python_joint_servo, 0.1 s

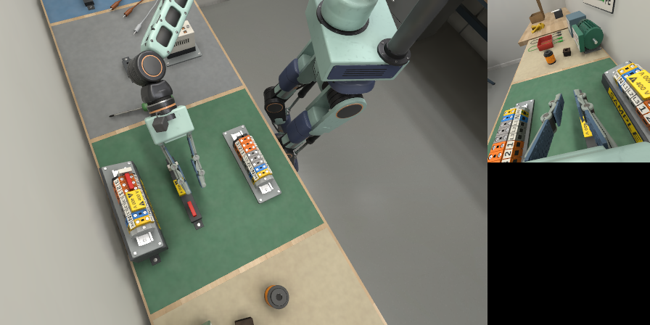R joints 19 94 78 85 -42 48 110, 465 423 115, -30 74 -60, 93 37 -1, 27. Torso joints 414. Base. Camera 422 662 803, -12 -38 -92, -99 9 9
arm.servo_j([0.330, 1.634, 1.365, 1.478, -0.738, 0.831, 1.920])
arm.gripper.move(0.027)
torso.move(0.414)
base.move(0.000, 0.000, 0.000)

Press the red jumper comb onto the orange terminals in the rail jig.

arm.servo_j([0.249, 1.689, 1.358, 1.355, -0.746, 0.829, 1.872])
